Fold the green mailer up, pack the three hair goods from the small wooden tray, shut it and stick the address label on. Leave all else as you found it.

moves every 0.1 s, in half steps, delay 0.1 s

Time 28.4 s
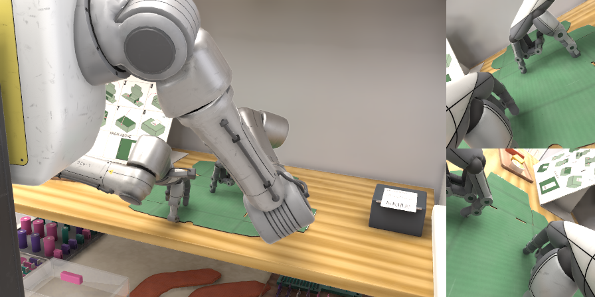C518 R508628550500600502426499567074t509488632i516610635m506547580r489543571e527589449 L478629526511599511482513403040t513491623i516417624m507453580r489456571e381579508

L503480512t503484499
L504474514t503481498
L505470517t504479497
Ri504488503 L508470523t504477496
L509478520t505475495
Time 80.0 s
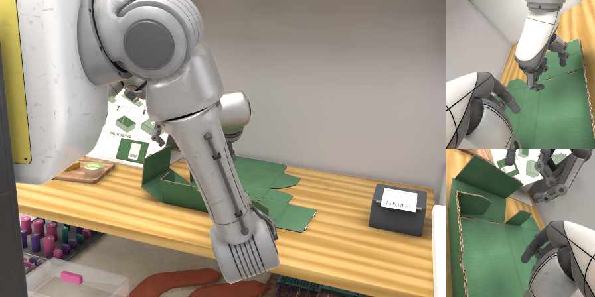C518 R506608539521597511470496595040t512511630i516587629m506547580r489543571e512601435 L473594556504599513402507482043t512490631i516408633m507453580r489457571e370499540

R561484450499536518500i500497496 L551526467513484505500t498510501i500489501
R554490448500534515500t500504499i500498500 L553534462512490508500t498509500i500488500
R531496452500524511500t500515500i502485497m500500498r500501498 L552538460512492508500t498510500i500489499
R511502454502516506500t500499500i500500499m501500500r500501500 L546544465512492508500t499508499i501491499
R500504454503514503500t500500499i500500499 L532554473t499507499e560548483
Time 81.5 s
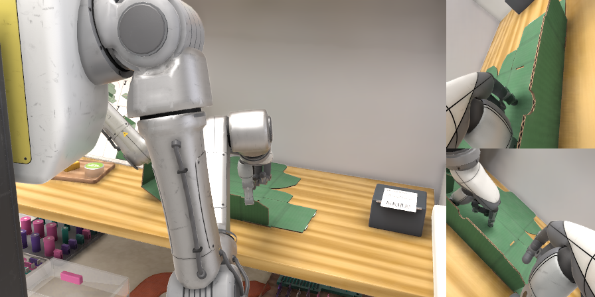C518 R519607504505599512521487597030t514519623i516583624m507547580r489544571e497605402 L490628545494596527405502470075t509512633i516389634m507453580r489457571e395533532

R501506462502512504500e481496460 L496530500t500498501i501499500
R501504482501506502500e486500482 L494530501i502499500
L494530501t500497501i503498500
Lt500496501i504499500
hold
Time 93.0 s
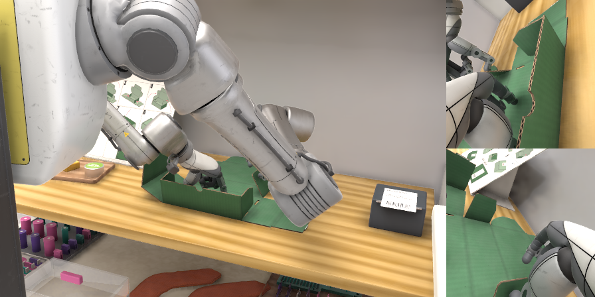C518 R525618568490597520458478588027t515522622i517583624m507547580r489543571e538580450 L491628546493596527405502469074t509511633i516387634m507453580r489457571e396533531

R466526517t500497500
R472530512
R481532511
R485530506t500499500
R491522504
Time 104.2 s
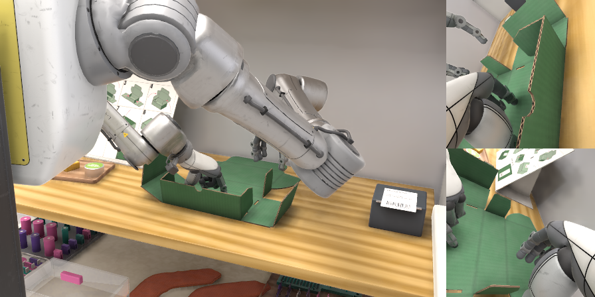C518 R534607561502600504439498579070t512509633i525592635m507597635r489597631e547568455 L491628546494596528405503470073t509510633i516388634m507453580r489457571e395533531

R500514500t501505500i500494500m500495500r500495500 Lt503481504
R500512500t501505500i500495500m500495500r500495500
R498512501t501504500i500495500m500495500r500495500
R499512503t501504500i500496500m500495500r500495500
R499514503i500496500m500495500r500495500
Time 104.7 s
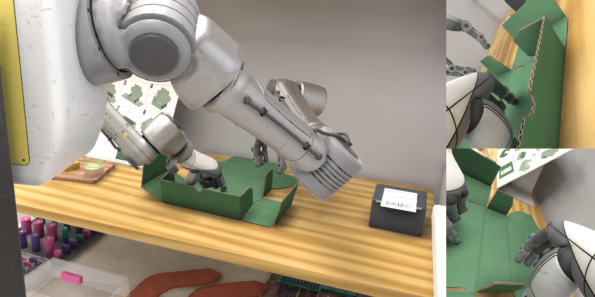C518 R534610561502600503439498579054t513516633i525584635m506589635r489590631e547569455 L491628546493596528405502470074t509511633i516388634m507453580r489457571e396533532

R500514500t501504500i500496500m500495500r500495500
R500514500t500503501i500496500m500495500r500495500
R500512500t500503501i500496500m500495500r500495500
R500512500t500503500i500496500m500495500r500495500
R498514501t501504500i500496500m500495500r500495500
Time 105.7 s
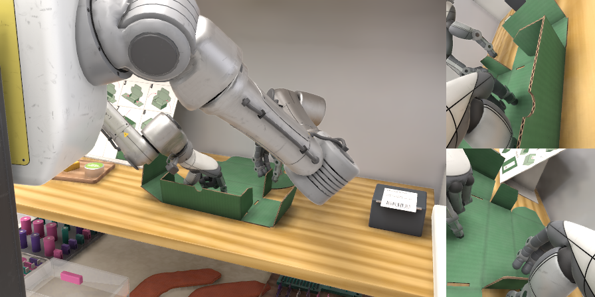C518 R534617561502600504439498579030t515526634i525572635m506573635r489574631e545571454 L491628546493596528405502470074t509511633i516388634m507453580r489457571e396533531

Rt501504500i500496500m500495500r500495500
Rt501504500i500496500m500495500r500495500
Ri500496500m500495500r500495500
Rt501504500i500496500m500495500r500495500
Rt501504500i500496500m500495500r500495500
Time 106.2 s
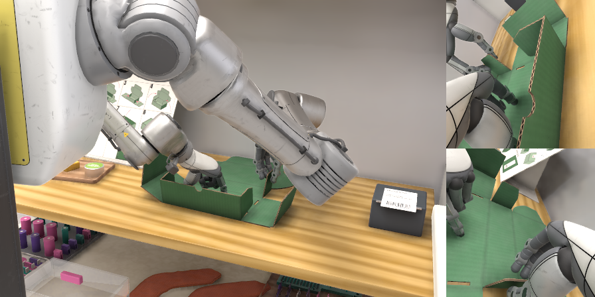C518 R534617561502600504439498579018t515531634i525565635m506566635r489567631e545572454 L491628546493596528405502470074t509511633i516388634m507453580r489457571e396533531

Ri500496500m500495500r500495500 Lt503481504
Rt500499500i500496500m500495500r499500500
Ri500496500m500495500
Ri500496500m500495500 Lt503482504
Ri500496500m500496500
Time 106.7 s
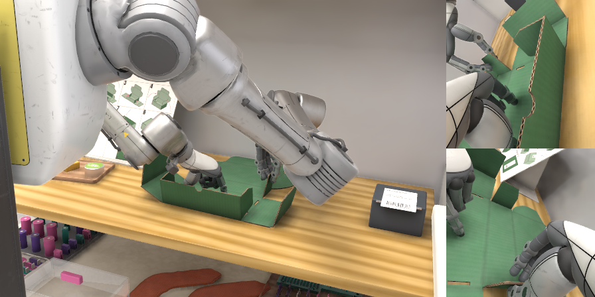C518 R534617561502600504439498579011t515532634i525560635m506558635r488565631e545572454 L491628546493596528405502470074t509511633i516388634m507453580r489457571e396533531

Rt500505499m500499499r500499500
Rt502522493i498491496m500495497r501497499 Lt502483504
Rt505538484i497483491m499491494r501495498
R496498495502500499500t505542478i496480488m499487492r500493497
R493494488503498497500t505539480i497487492m499485491r500491497
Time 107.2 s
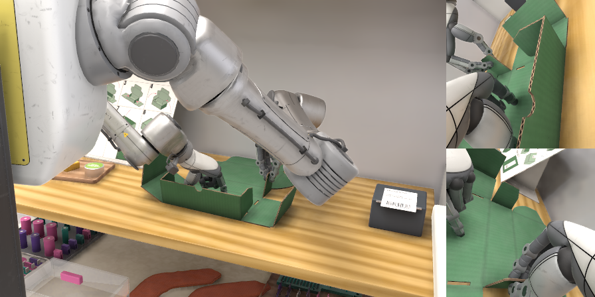C518 R534617561502600504439498579000t516537633i525548631m506558635r489566632e545572454 L491628546494596528405503470074t509511633i516389634m507453580r489457571e396533531

R489492479504494494500t505539480i495488494m499482491
R484490472505492491500t505539480i497487493
R480492465505492491500t504538480i497485492 Li504513503
R479496461506494493500t504539479
R478504459512494486500t504539480i497484491 Li502513503
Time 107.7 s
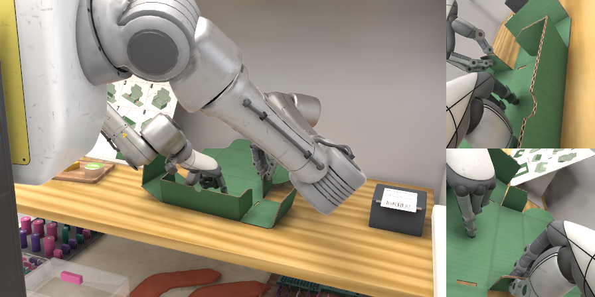C518 R531615555508599510433498574000t517538633i523550632m506556635r489563631e547573448 L491628545495596528404504471074t509511633i519389635m507453580r489457571e395533532

R476510460517492479500t504538480i497484490m499485492 Li501513503
R472518460522492475500t504538480
R471526463524494474500t504538480i497483490 Li500513503
R472532466526494474500t504538480 L493534503494496502500
R474536470526494475500t504538480r500497499e457548436 L492532506488496498500
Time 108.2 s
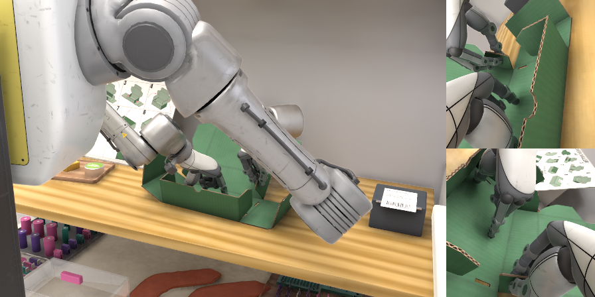C518 R526617547527591530428498569000t517539633i523551633m506555634r489560630e546579433 L491628545495596528404503471074t509511633i519389635m507453580r489457571e395533532

R477540477525494478500t504538480i497482489m499487493r500499500e453548442 L492532506486496497500i499513503
R481540482522494480500t503538480i497481489m499488494e456542449 L492532506485496496500
R485534491513496485500t503537480m499489494r500499500 L492532506487498495500
R489528500t503536481i496480488m497490495r500498500 L492532506486498493500
R493520505t503536481i496479487 L492532506i499513503
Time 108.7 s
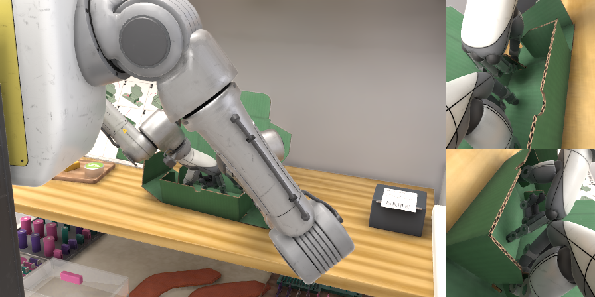C518 R521622543539578548424498565000t517540633i523552633m509553633r489558629e536589420 L491628545497598517404502472073t509511633i517389635m507453580r489457571e394532532

Rt503536481r500498500
Rt502535482r500498500
Rt502535481 Lt502484504
Rt502534483i496481489r500499500
R503514507t500527488i497484492m503494497
R505516511t498519493i498488494m503496498r500501501 Li498513503
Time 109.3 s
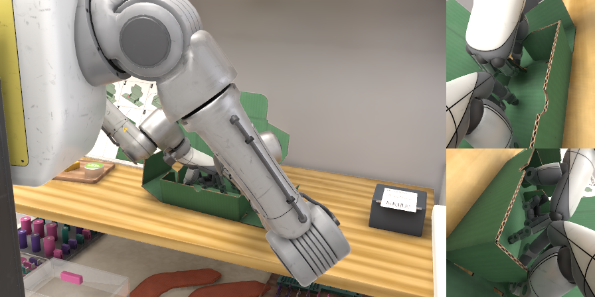C518 R521622543540578548424498565000t517540632i524553634m503552633r488554629e535590420 L491628545498599515404502472073t509510633i517389635m507453580r489457571e393532533

R508518514t497514495i498490495m503497499
R511520515t496510497i499491496m501499500 Lt502486503i499513502
R512520517t496508497i497492496 Li500511502
R510518518t495507498m500500501 Lt502487503i500510502
R506514515t495506498
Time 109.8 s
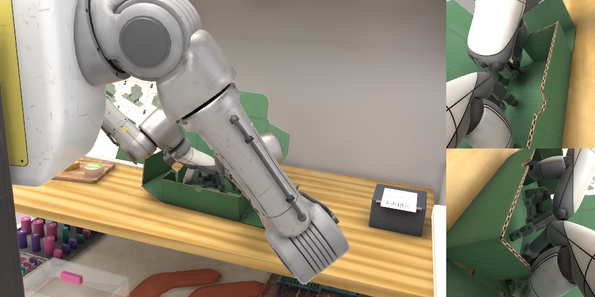C518 R522624545539578548424498565000t517539633i524554634m506553634r488555630e535590422 L491628545498599515404502471072t509511633i516391635m507453580r489457571e393532533

Rt495506498m500501500
Rt496507498i499494497m500498498 Li500511502
R501508502t496507499i499494498 Lt502485503i501511502
Rt496507498i499495498m500499499
Rt496507498i499494498 Lt502485504
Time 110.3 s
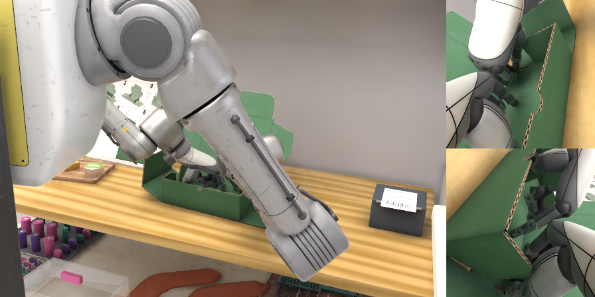C518 R522625547539579548424498565000t516537633i524553633m507553634r488555630e535590423 L491628545498599515404502471073t509511633i516391635m507453580r489457571e393532533

Rt496507498 Lt502484504
Rt496507498r500501501
Rt497505498i499496498r500501500 Li501511503
R502502504t499502499i499499499r500500499
R502498506t500500499i500501500m500501500r500500499 Lt502484504
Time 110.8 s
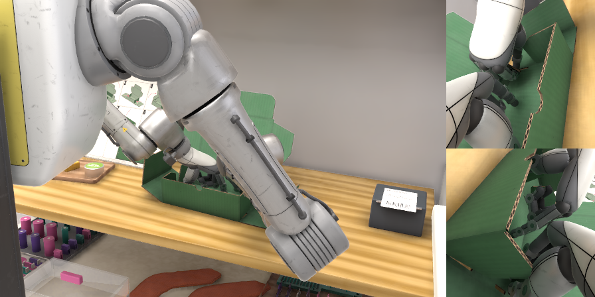C518 R522625547539579548424498565000t516537634i525552633m507553634r488556631e535590423 L491628545498599515404503471073t509511633i516391635m507453580r489457571e393532533

R504496505t500499500 L491532504498498496500
R504492505498500501500i501502501m500501500r500501500
R506484504492502508500t500498501i500505501m500504501r500504501
R511480504485506515500t499494501i500512501m500512501r500511501
R513480505482508519500t499493501i500514501m500514501r500511501
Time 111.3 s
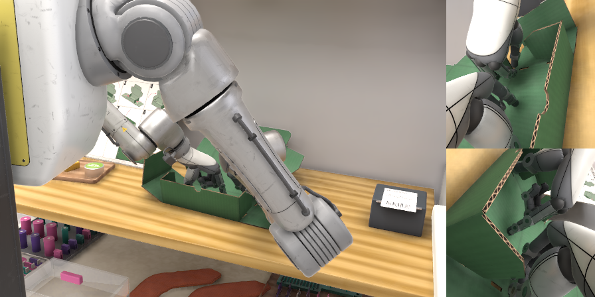C518 R524624547538580546424498565003t516535633i525555634m507555634r488557630e537588425 L491628545498599514404503471072t509510633i516391635m507453580r489457571e393532533

R513482505480508520500t499495500r500509501 Li501510502
R511480504480508520500t500498500r500505501 Lt502485503
R511480504480510520500t500501500
R512482503480510520500t500502500i500501500 Lt502486503
R512484503481508517500t500502500m500501500 Lt502485503
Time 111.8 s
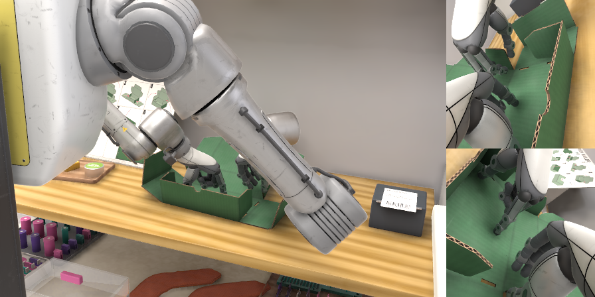C518 R526619547526592529430497571023t515529634i525568635m507569635r488570632e544581432 L491628545498599514404502471073t509511633i517391635m507453580r489457571e393532533

R506490504488504512500 Li501511502
Rt500501500
Lt502484504
R500500500
hold
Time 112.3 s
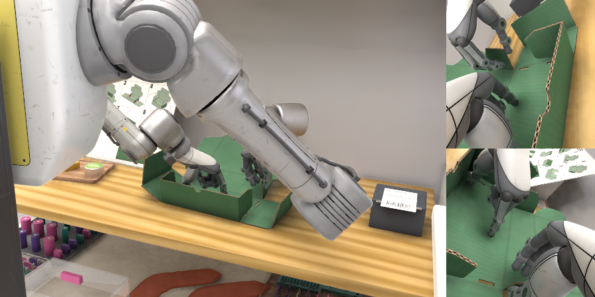C518 R528617547519596520433498574022t515532634i525569635m507570635r488570632e546578435 L491628545498599514404502470073t509511633i517391635m507453580r489457571e393532533

Lt502484504
hold
R502500506496502502500 Lt502484504
R511498515492504508500
R517496525489506514500
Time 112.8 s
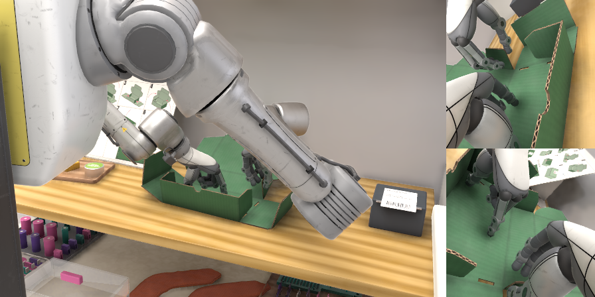C518 R528617548518597518433498575022t515532634i525569635m507570635r488570632e546578436 L491628545499599514404503471072t509510633i517391635m507453580r489457571e392532533

R521494528486508517500
R517494523487506514500
R508496514492504508500
hold
Lt502485503
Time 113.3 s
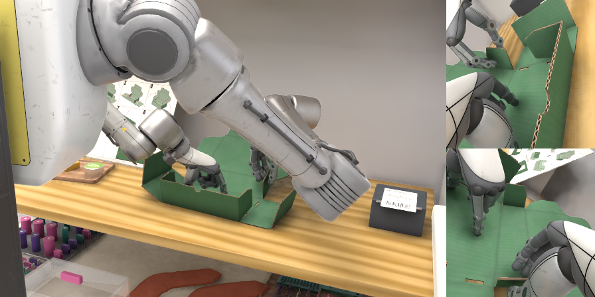C518 R532616552508599509437498578022t515532634i525569635m507570635r488570632e547574444 L491628545499599514404503471072t509510633i517391635m507453580r489457571e392532533

Rt500502500i500499500m500498500r500496500
Rt501504500i500497500m500496500r500494500 Lt502485503
Rm500496500
Rt501504500i500497500m500496500r500499500
Rt500499500i500497500m500496500
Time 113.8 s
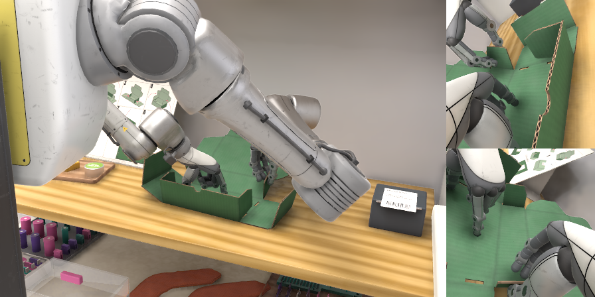C518 R532616552508599509437498578016t516534634i525566635m507566635r488566632e547574444 L491628545498599514404502470073t509511633i517391635m507453580r489457571e393532533

Ri500497500m500496500 Lt502484504
Ri500497500m500495500
Ri500497500m500495500 Li500511503
Ri500496500m500495500 Lt502484504
Rm500495500
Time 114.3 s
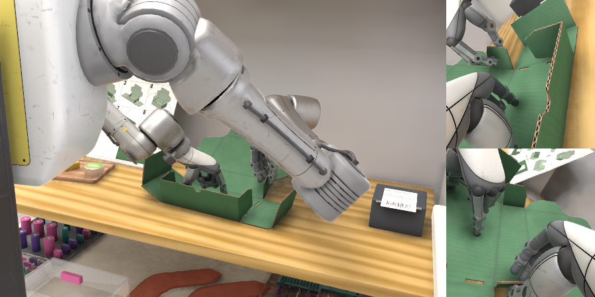C518 R532616552508599509437498578012t516532634i525562635m507559635r488567632e547574444 L491628545498599514404502471072t509511633i516391635m507453580r489457571e393532533

Ri500496500 Lt502484504
Ri500496500m499500500
Rm500501500 Li501510502
Rt501506499i500499500m500498499r500498499 L493532503
Rt502523493i498491496m500492497r500496498 Lt502485503
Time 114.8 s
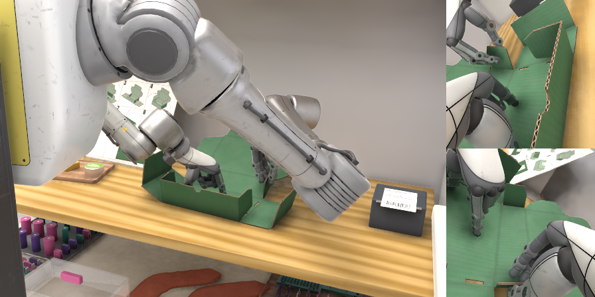C518 R532616552508599509437498578009t515532634i525557635m506558636r488566632e547574444 L491628545498599514404503471072t509510633i516391635m507453580r489457571e392532533

Rt505538484i496483491m499487494r500494498 Li501510502
Rt505542478i496480488m499484491r500493497
Rt505539479i496487492m498482489r501491497
Rt505540479i495489494m499479489 Li500511502
R504500500500502500500t504539479i496486493
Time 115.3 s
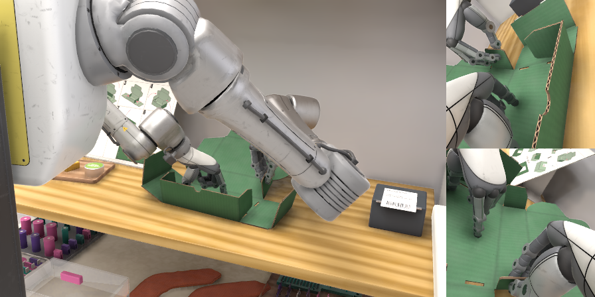C518 R531616552508599509436498577000t517539633i524550632m506558636r489566631e547574444 L491628545498599514404502471073t509511633i517391635m507453580r489457571e393532533

Rt504538480 Lt502484504
R503502501t504538480 Li501511503
Rt504539480 Lt502483504
Rt504539479
Rt504539479 Li501511502
